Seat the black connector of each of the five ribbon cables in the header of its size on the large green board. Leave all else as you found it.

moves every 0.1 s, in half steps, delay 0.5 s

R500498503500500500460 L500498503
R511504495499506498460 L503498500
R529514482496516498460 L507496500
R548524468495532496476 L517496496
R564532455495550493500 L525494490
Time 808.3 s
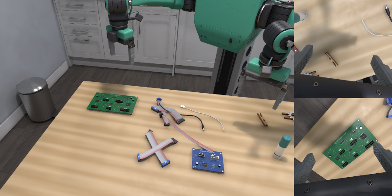C537 R473604453500600500571500429110e469563545 L592612394500600501429500571110e684570398

R572536446494558492500 L533494484
R572538446493560490500 L539492479
R572538449494560487500 L545492478
R572538449494560487500 L550490477
R573538448495562486500 L554490476
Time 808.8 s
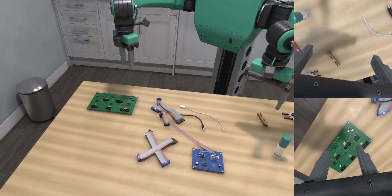C537 R483609445503600497551496414050e471565539 L595612392500600501429500571110e687571399

R573538448495560486500 L558490474
R572540449497560485500 L556490472
R572540449497560482500 L555490473
R571542448497560482500 L551492476
R569540449499558481500 L548492478
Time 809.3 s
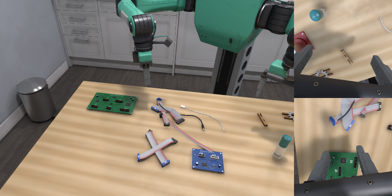C537 R504621430510599488494489401050e477573527 L608610385500600501429500571110e698572404

R562538456500552483500 L541492481
R549532465500542486500 L531492485
R534524476500530490500 L523494491
R521518488499516496500 L515496494
R511510495499506498500 L509496499
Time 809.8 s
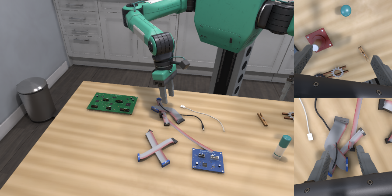C537 R524633415517596480440494420050e486581515 L623608378500600501429499571110e708573410

R503502500
hold
hold
hold
hold
